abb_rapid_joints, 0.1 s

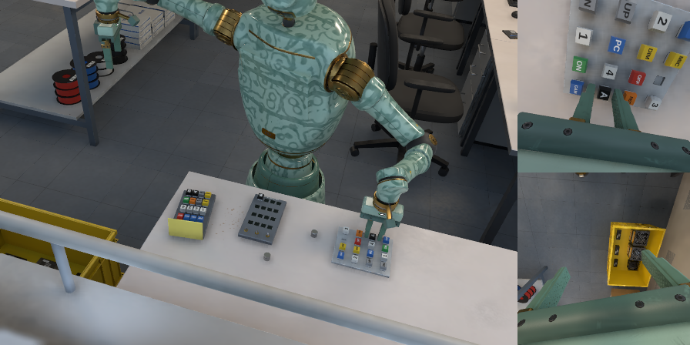R joints 145 75 -113 102 -126 134 -153, 442 -438 1054, 0 0 -100, 76 65 0, 110. L joints -24 42 41 124 102 -129 -111, 271 495 771, 2 -1 -100, 41 -91 2, 27. Torso joints 236. Base. Camera 1284 802 1817, -61 -45 -65, -64 77 7
T_ROB_R: MoveAbsJ [145.0,75.1,-112.7,102.0,-125.7,134.3,-153.4], vmax, fine, tool0;
T_ROB_R: g_MoveTo 110.0;
T_ROB_L: MoveAbsJ [-24.4,42.3,40.6,123.8,102.5,-129.1,-110.8], vmax, fine, tool0;
T_ROB_L: g_MoveTo 27.0;
Set_torso [235.6];
Set_base [0.0,0.0,0.0];

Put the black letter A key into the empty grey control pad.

T_ROB_L: MoveAbsJ [-24.0,41.7,40.1,123.6,101.4,-128.8,-111.5], vmax, fine, tool0;
Set_base [-0.2,0.0,0.0];
